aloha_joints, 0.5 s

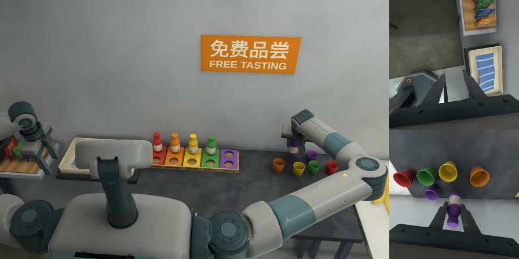R joints 100 65 -108 91 -106 57 -138, 723 -530 87, 49 -9 -87, 18 98 0, 39. L joints 98 79 -78 133 96 -97 -36, 438 399 189, 18 0 -98, 98 -1 18, 59. Torso joints 623. Base. Camera -409 -211 1076, 77 7 -63, 8 -100 -1
[1.713, 1.376, -1.366, 2.330, 1.681, -1.698, -0.622, 0.46, 1.750, 1.139, -1.893, 1.586, -1.848, 0.994, -2.404, 0.31, 0.623, 0.000, 0.000, 0.000]

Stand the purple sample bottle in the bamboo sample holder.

[1.711, 1.376, -1.367, 2.330, 1.679, -1.695, -0.623, 0.46, 1.828, 1.086, -1.887, 1.686, -1.846, 1.088, -2.310, 0.28, 0.624, 0.000, 0.000, 0.000]
